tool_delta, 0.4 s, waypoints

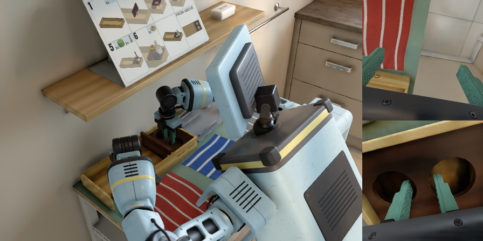R -91 1005 1191, -1 100 0, 72 1 -69, 34. L -169 858 731, 0 100 0, -69 0 -72, 110. Base. Camera 1052, -2 61 79, 100 4 0

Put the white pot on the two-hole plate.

R506501452501501500500 L501500500
